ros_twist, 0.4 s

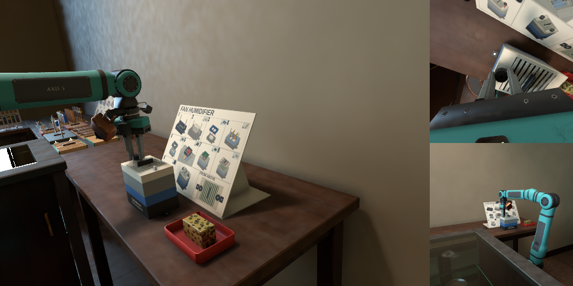R 479 102 151, 0 0 -100, 66 -75 0, 26. Camera 250 -765 407, 50 82 -27, 84 -54 -10

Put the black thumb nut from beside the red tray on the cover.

twist: {linear: {x: 0.000, y: -0.001, z: 0.000}, angular: {x: 0.00, y: 0.00, z: 1.74}}
gripper: {position: 0.038}
